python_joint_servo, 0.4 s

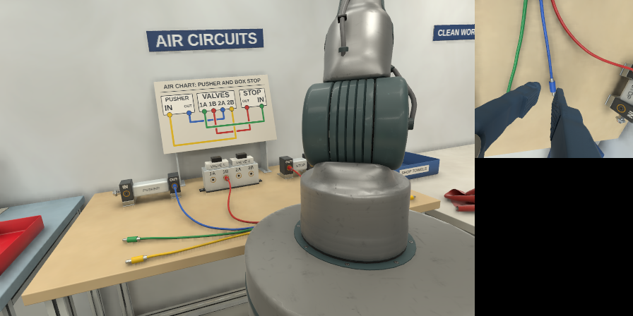R joints 29 33 122 50 17 1, 502 -203 937, 32 7 -95, 92 20 33, 23. Torso joints 247. Base. Camera -332 178 1230, 97 -3 -24, -5 -100 -8
arm.servo_j([0.511, 0.568, 2.130, 0.868, 0.288, 0.023])
arm.gripper.move(0.023)
torso.move(0.247)
base.move(0.000, 0.000, 0.000)

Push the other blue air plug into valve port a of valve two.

arm.servo_j([0.521, 0.685, 2.032, 0.879, 0.379, -0.288])
